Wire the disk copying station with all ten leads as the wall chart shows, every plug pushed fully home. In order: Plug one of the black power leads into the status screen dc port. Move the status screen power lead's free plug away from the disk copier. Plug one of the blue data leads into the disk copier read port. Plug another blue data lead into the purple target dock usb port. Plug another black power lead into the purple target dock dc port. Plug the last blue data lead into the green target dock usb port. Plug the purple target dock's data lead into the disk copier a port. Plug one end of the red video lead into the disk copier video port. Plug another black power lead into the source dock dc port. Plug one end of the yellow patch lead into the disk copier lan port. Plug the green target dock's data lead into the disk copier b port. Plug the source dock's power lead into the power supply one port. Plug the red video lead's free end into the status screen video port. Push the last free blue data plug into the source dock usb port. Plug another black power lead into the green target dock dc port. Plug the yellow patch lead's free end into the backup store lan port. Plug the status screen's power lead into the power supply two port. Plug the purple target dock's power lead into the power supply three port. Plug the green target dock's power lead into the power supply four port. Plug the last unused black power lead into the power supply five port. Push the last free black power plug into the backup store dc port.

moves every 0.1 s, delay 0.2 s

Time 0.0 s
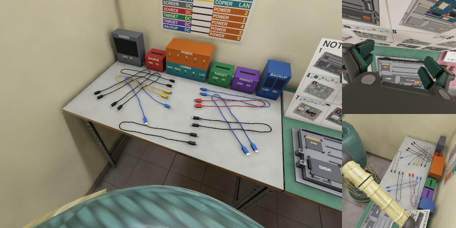C549 R674598371500600500584500445112e608489284 E533549

hold
R499500499
R498500498499501500500
R496501495498502500500e501498497
R493501492498503500500e502496494
R491502489497504500500e502494491
R488501486496505499500e502493490
R485501483495505499500e503491488
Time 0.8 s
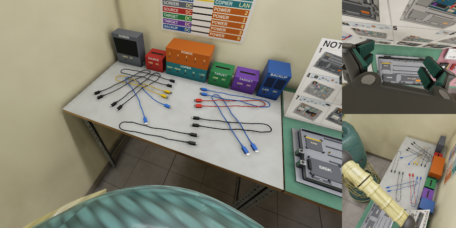C549 R672599369500600498582499443112e608488283 E533549

R482501481494506498500e503490486
R480500479493507497500e503489484
R478499478493507496500e503489482
R477497477494507495500e503488480
R475496477494507494500e504487479
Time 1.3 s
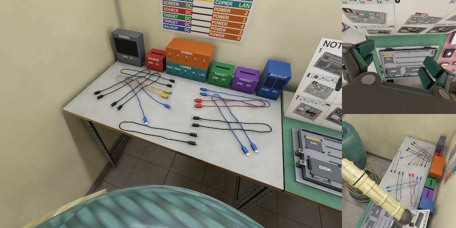C549 R664600360502599488575491435112e609483276 E533549

R474494477495507493500e504487477
R473492478496506491500e503486476
R473490479497505490500e503487474
R473486481499505488500e503487473
R473485482501504487500e503488471
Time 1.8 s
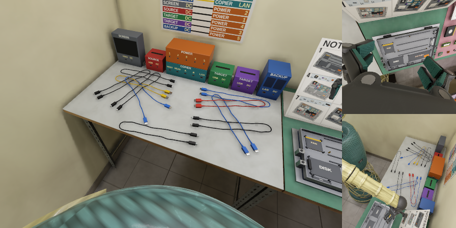C549 R651597348513597478564475428112e610476264 E533549

R473483484504503486500e503487471
R474481486506503486500e503488471
R474479489508503486500e502489471
R475479491510502486500e502491472
R475477493512501486500e501491472
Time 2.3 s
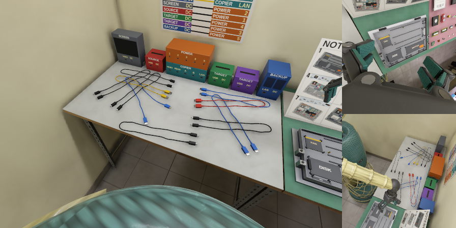C549 R637589339535592481551464422112e611469249 E533549

R475476494514500487500e501492472
R476477495515499489500e501493473
R477477496515499490500e501494475
R477478496515499491500e501495477
R478479497515498492500e501496479
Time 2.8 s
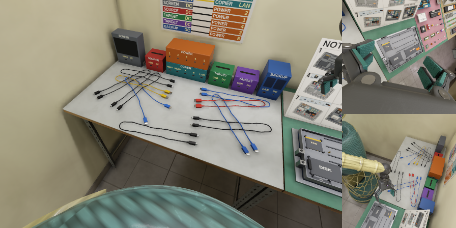C549 R624576335557582502542473414112e612464234 E533549

R480480498514498494500e501497481
R482482498513498495500e501498483
R484485498511498496500e500498486
R487488498509498497500e500498489
R490490499507498498500e500499492
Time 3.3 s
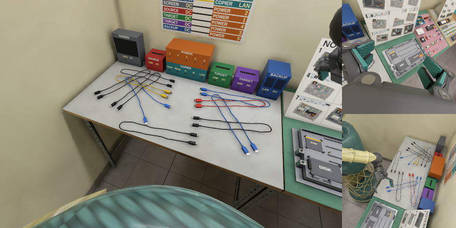C549 R612565333567570525542491410112e612462223 E533549

R493494499504499499500e500500494
R496497500502499499500e500500497
hold
R500500500500500500500
R500500500
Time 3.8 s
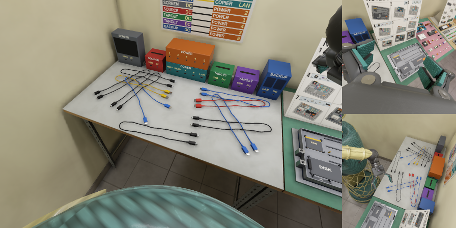C549 R608561332569564534545500410112e612461219 E533549

hold
B500500499
B500500494
B500500487
B500500478
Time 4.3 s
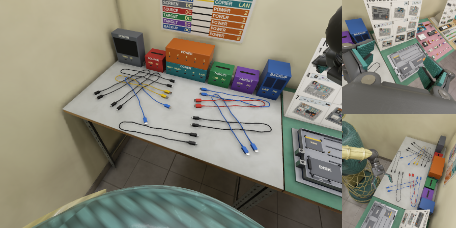C549 R608561332569564534545500410112e612461219 E533549

R500500499 B500500470
R500500499 B500500462
B500500455
R501500499 B500500448
B500500442
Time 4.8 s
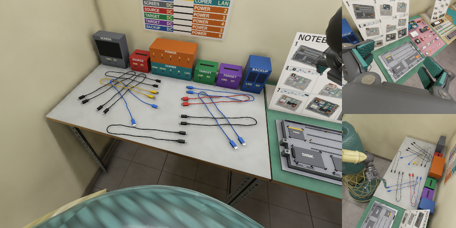C549 R608561332569564534545500410112e612461221 E533549

B500500437
B500500431
B500500427
R500499499 B500500423
B500500420
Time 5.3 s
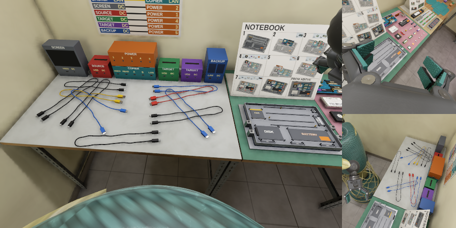C549 R608561332569564534545500410112e612462222 E533549

B500500417
B500500416
B500500416
B500500415
B500500416
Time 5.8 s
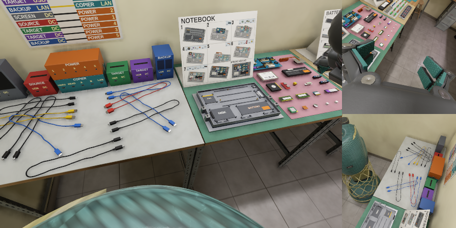C549 R608561332568564534545500411112e612462222 E533549

B500500418
B500500421
B500500425
B500500429
B500500433
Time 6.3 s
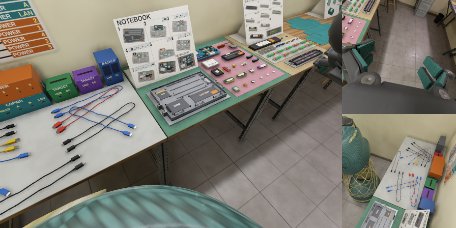C549 R608561332568564534545500411112e612462221 E533549

B500500438
R499500501 B500500444
B500500451
B500500458
R498500501 B500500465
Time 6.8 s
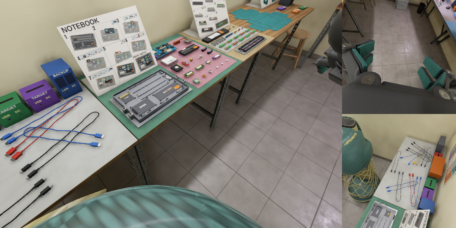C549 R608561332568564534545500411112e612462220 E533549

B500500473
B500500481
B500500489
R499500501 B498500496
B491500500
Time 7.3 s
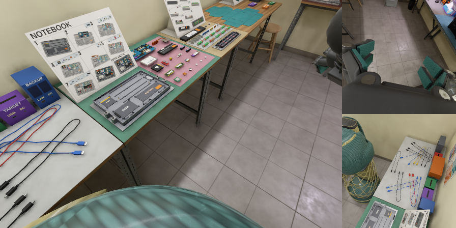C549 R608561332568564534545500411112e612461219 E533549

B479500501
B466500501
B456500501
B447500501
B441500502
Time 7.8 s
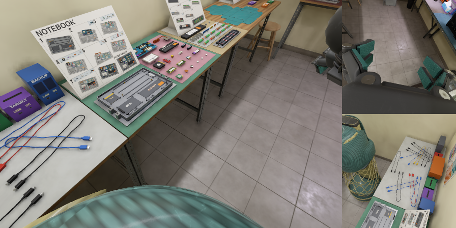C549 R608561332569564534545500410112e613461221 E533549

B436500502
B435500501
B436500501
B440500501
B447500501
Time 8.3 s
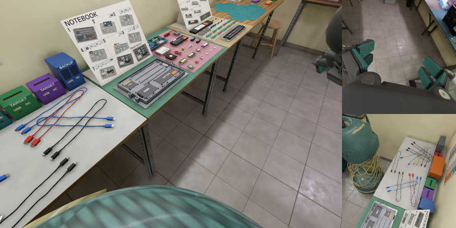C549 R608561332569564534545500410112e614461222 E533549

B455500500
B466500500
B478500500
hold
B498500503
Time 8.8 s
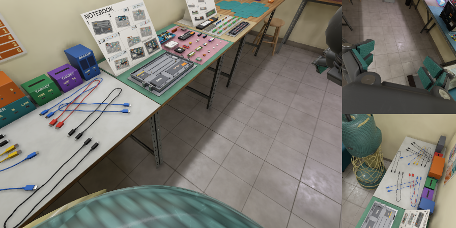C549 R608560332569564534545500411112e613461220 E533549

B501500509
B500500516
B500500522
R499499501 B501500529
B501500536
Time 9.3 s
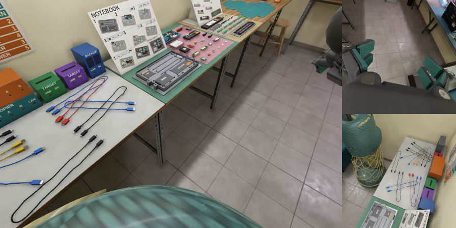C549 R608561332569564534545500411112e612461218 E533549

B500500542
R498500500 B500500547
R498499500 B500500552
B500500558
B500500563
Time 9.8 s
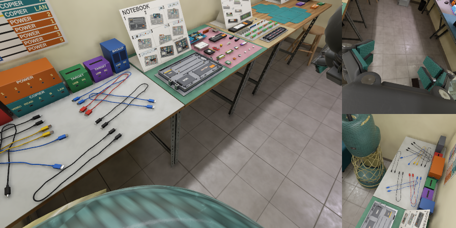C549 R607561333569564534545500410112e611461217 E533549

B500500567
B500500571
R499500501 B500500574
B500500578
B500500580
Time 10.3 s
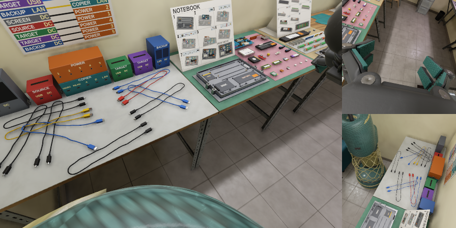C549 R607561333569564534545500410112e611461216 E533549

B500500583
B500500585
B500500585
B500500586
B500500586
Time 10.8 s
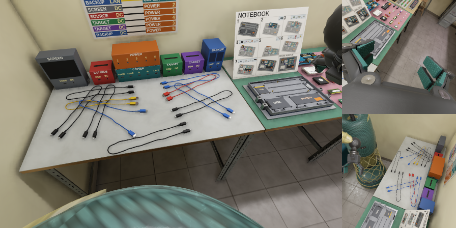C549 R607561333569564534544500410112e611461216 E533549

B500500586
B500500585
B500500583
B500500581
B500500579
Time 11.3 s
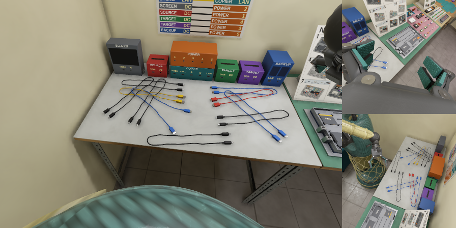C549 R607561333569564534544500410112e611461216 E533549

B500500576
B500500573
B500500569
B500500564
B500500560
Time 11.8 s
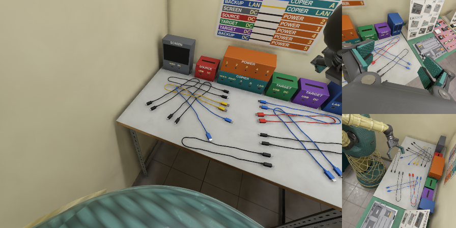C549 R607561333569564534544500410112e611461216 E533549

B500500555
R500500499 B500500549
B500500544
B500500538
B500500532
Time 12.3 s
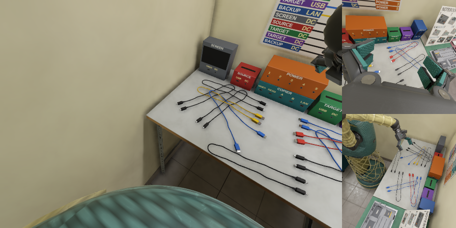C549 R607561333569564534544500410112e611461217 E533549

B500500525
R500499499 B500500519
B500500512
R501500499 B500500506
hold
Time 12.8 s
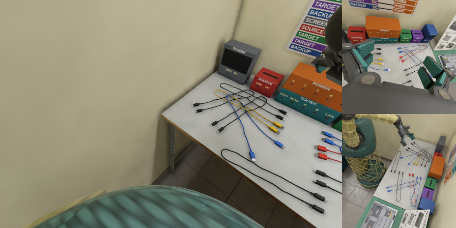C549 R607561332569564534545500410112e611461218 E533549

hold
hold
E487498
E461493
E426487
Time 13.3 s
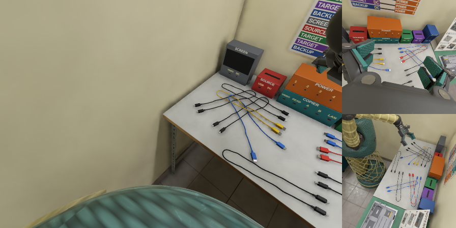C549 R608561333569564534545500411112e611461219 E533549

E394482
E373478
E366477
E376479
E400483
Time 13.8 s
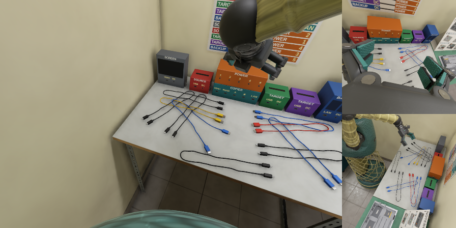C545 R551562369546564561580500440112e605463269 E507544

E435489
hold
hold
hold
hold
